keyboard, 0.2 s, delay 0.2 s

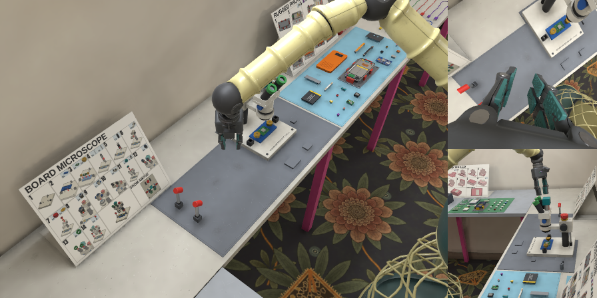R 22 969 950, 5 96 27, 100 -4 -4, 34. Camera 1204, 0 73 68, 100 0 0

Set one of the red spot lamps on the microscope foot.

> a27 f20 s37 k1 e9 j1
